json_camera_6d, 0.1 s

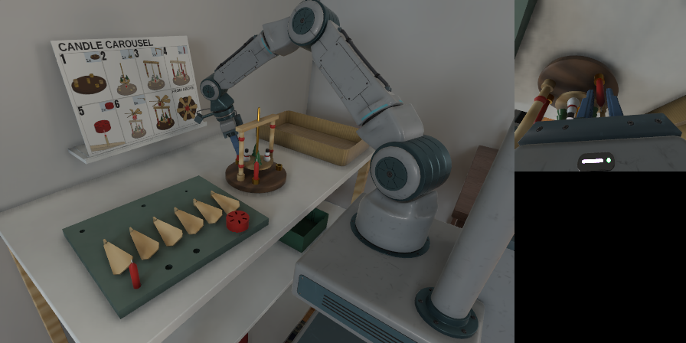R -65 -78 1026, 30 82 49, -10 -49 87, 22. Base. Camera 504, 4 -88 -48
{"arm": {"position": [-0.065, -0.078, 1.026], "rotation": [-0.949, 0.308, 0.064, -0.099, -0.485, 0.869], "gripper": 0.022}, "base": [0.000, 0.000, 0.000]}

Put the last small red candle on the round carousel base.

{"arm": {"position": [-0.064, -0.097, 1.014], "rotation": [-0.949, 0.308, 0.063, -0.100, -0.486, 0.868], "gripper": 0.022}, "base": [0.000, 0.000, 0.000]}
